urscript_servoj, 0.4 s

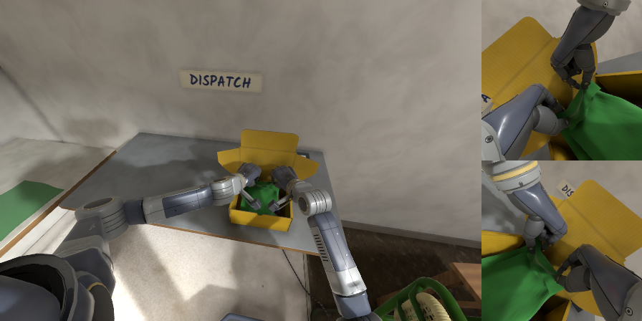R joints 15 22 -35 94 16 -47 -10, 594 -40 150, 45 13 -88, 75 47 46, 0, tips 16 42 124, 16 57 125, 7 45 63, -10 43 56, -22 42 51. L joints 38 60 -97 93 5 -39 56, 597 40 142, 46 -11 -88, -77 45 -46, 0, tips 16 -33 125, 17 -49 125, 7 -44 66, -10 -42 59, -21 -41 53. Torso joints 618. Base. Head 10 42. Camera 116 15 686, 73 13 -67, 17 -98 0
servoj([0.2572, 0.3871, -0.6118, 1.6369, 0.2814, -0.8207, -0.1784]) # right
rq_move(255) # right
set_thumb([0.016, 0.042, 0.124]) # right
set_index([0.016, 0.057, 0.125]) # right
set_middle([0.007, 0.045, 0.063]) # right
set_ring([-0.010, 0.043, 0.056]) # right
set_little([-0.022, 0.042, 0.051]) # right
servoj([0.6719, 1.0448, -1.6948, 1.6180, 0.0847, -0.6738, 0.9717]) # left
rq_move(255) # left
set_thumb([0.016, -0.033, 0.125]) # left
set_index([0.017, -0.049, 0.125]) # left
set_middle([0.007, -0.044, 0.066]) # left
set_ring([-0.010, -0.042, 0.059]) # left
set_little([-0.021, -0.041, 0.053]) # left
set_torso([0.618])
set_base([0.000, 0.000, 0.0000])
set_head([0.1747, 0.7346])

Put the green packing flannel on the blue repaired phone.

servoj([0.2553, 0.3933, -0.6112, 1.6136, 0.2887, -0.8127, -0.1820]) # right
set_thumb([0.016, 0.054, 0.120]) # right
set_index([0.018, 0.046, 0.121]) # right
set_ring([-0.010, 0.043, 0.055]) # right
set_little([-0.021, 0.042, 0.051]) # right
servoj([0.6670, 1.0400, -1.6959, 1.5983, 0.0908, -0.6604, 0.9698]) # left
set_thumb([0.015, -0.044, 0.122]) # left
set_index([0.018, -0.042, 0.122]) # left
